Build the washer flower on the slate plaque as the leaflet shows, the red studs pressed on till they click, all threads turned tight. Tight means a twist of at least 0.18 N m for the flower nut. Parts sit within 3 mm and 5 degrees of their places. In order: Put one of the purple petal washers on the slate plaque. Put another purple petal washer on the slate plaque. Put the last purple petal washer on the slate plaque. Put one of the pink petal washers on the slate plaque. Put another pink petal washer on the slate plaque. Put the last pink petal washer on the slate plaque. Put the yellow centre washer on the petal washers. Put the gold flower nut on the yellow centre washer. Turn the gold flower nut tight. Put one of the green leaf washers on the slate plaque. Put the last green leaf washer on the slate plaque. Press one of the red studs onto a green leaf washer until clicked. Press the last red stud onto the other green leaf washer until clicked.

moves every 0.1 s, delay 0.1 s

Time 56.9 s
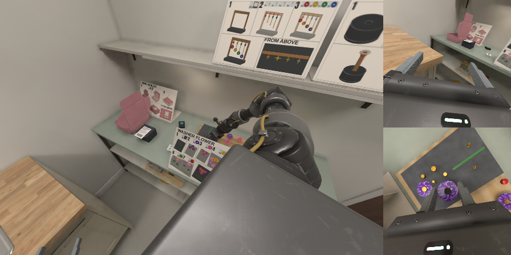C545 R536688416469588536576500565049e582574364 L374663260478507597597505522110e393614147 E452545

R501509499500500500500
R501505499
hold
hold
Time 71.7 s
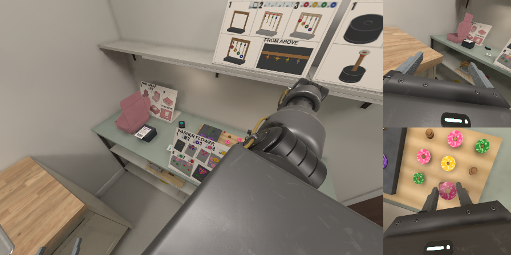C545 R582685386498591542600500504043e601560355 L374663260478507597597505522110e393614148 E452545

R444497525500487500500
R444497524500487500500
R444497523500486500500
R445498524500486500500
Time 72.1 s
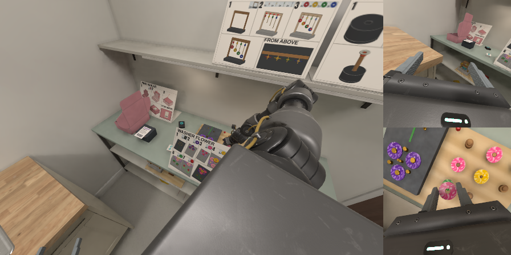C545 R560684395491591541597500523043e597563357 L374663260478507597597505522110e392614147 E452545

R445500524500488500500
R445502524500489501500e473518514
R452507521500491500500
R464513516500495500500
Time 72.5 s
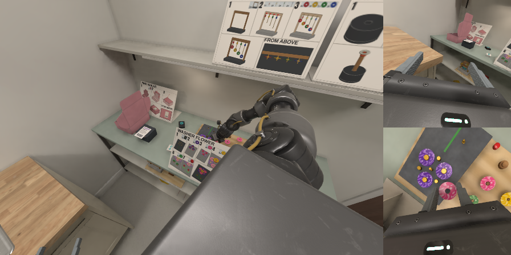C545 R536684406483591539592500540043e585572363 L374663260478507597597505522110e392614147 E452545

R478517509
R491515504
R498511501
R501507499
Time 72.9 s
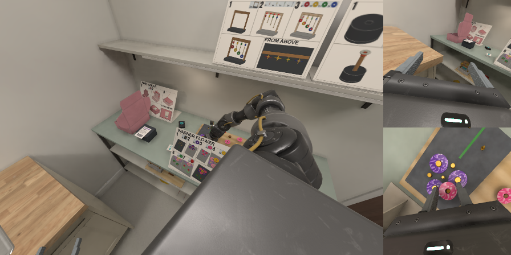C545 R531690408483591538591500541043e580577365 L374663260478507597597505522110e393614147 E452545

hold
hold
R500500500
hold
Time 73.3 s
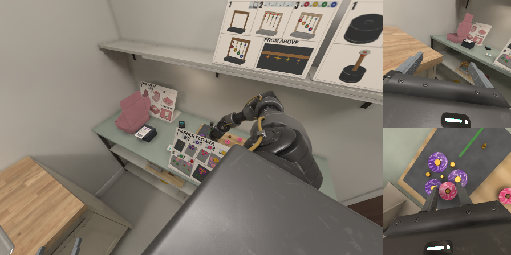C545 R531691408483591538591500541043e579578365 L374663260478507597597505522110e392614147 E452545

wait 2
R500502499
R500503499
R500504499
R500504500
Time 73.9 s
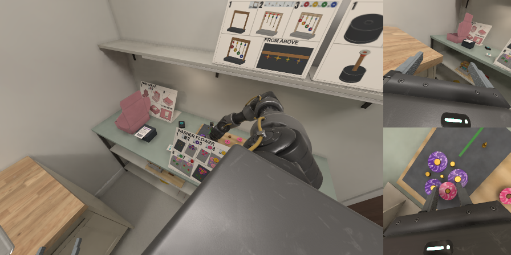C545 R531692408483591538591500541043e579579365 L374663260478507597597505522110e392614147 E452545

R500504500
R500503500
R500502500
hold
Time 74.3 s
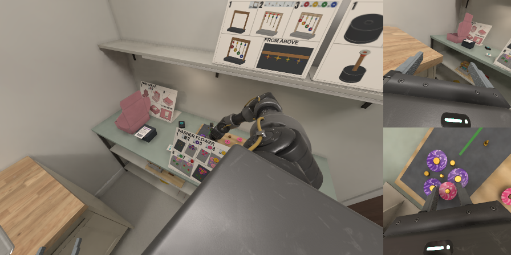C545 R531694408483591538591500541043e578580365 L374663260478507597597505522110e392614147 E452545

hold
R500500500500500500510
R500500500500500500508
hold
hold
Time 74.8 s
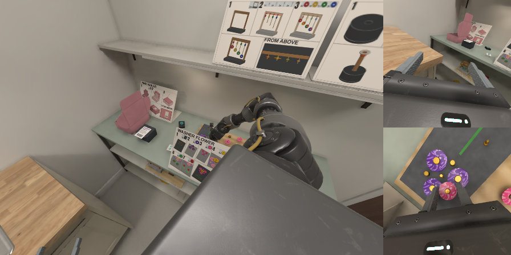C545 R531694408482591538591500541048e578580365 L374663260478507597597505522110e392614147 E452545

R500496500
R500490500
R507482501501503500500
R519478502501507500500
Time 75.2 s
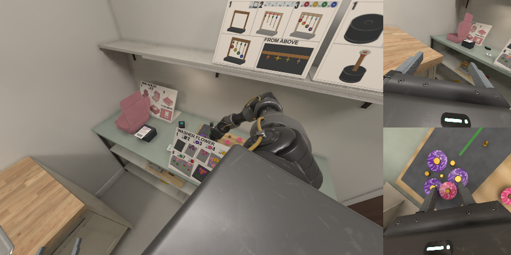C545 R531692408482591538591500541051e579579365 L374663260478507597597505522110e393614147 E452545

R533479504501511500500
R544485506502514501500
R551492506503515501500
R555497507503516501500
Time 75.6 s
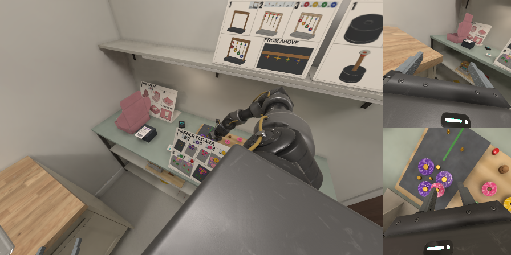C545 R542685410488590542596500529051e586572363 L374663260478507597597505522110e393614147 E452545

R554501507502515500500
R551505506502514500500
R541511504502511500500
R527516503
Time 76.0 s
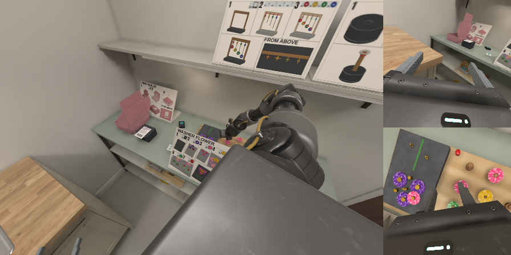C545 R563685412496588547600500508051e592568360 L374663260478507597597505522110e392614147 E452545

R512517501501503500500
R504514500500501500500
R500510500
R500505500
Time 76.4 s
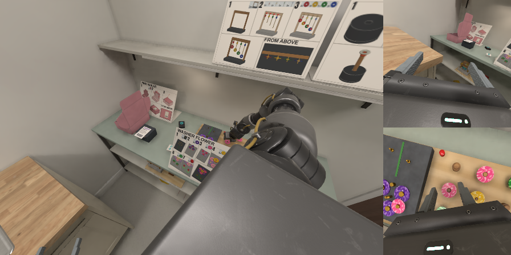C545 R570691413499588548600500502051e591572360 L374663260478507597597505522110e392614147 E452545

R500503499
hold
hold
hold
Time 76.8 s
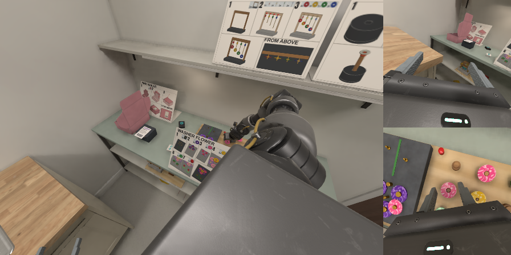C545 R570692413499588548600500502051e590574360 L374663260478507597597505522110e392614147 E452545

R500504500
R500509500
R500512500
R500511501
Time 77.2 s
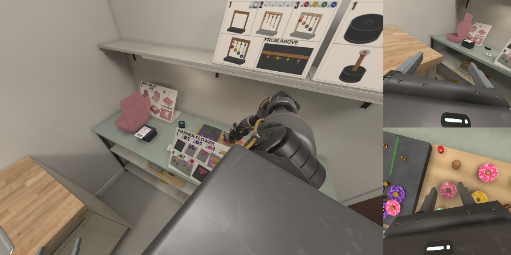C545 R570695413499588548600500502051e590575360 L374663260478507597597505522110e392614147 E452545

R500508500
R500505500
R500502499
hold
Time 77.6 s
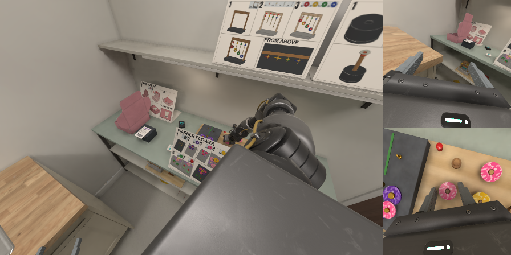C545 R570698413499588548600500502051e588578360 L374663260478507597597505522110e392614147 E452545

hold
hold
R500500500500500500486
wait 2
R500500500
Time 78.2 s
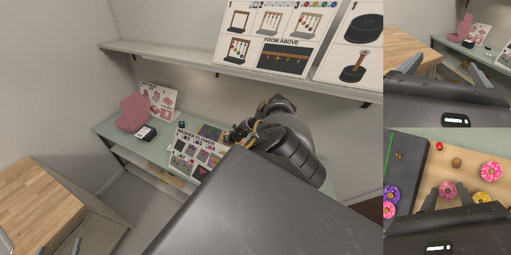C545 R570698413499588548600500502044e588578360 L374663260478507597597505522110e392614147 E452545

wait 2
R500498500
R500493500
R500488500
R500483500
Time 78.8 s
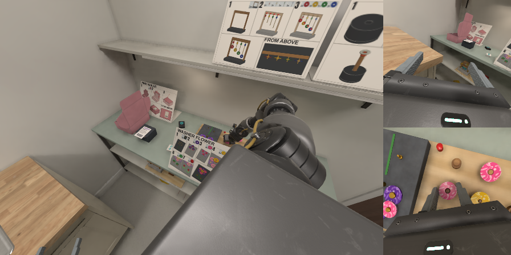C545 R570696413499588548600500502043e588578360 L374663260478507597597505522110e392614147 E452545

R493479500500497500500
R479476501500493500500
R464478502500489500500
R453482503500487500500
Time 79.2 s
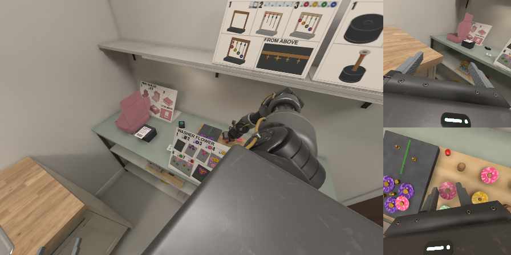C545 R565688413496588548600500508043e591572360 L374663260478507597597505522110e392614147 E452545

R446489503500485500500
R443493503500484500500e485505508
R443496503500483500500e480508510
R443498503500483500500
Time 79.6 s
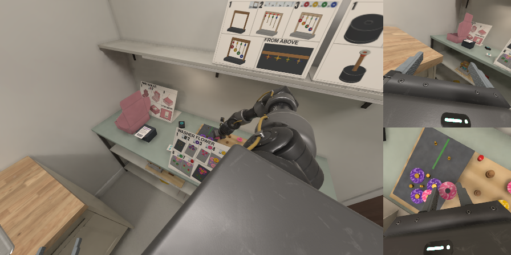C545 R541683414485588546595500532043e586572363 L374663260478507597597505522110e393614147 E452545

R444500502500484500500
R446503501500486500500
R454508502500490501500
R468514502500494501500
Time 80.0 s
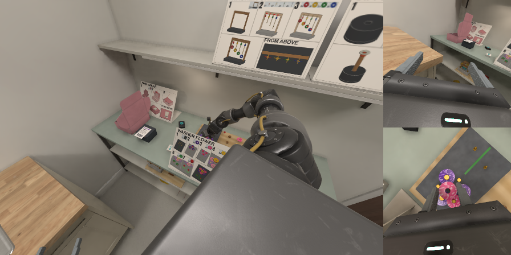C545 R522684415477588542588500548043e579576366 L374663260478507597597505522110e393614147 E452545

R483517501
R494514500
R500510499
R501505499
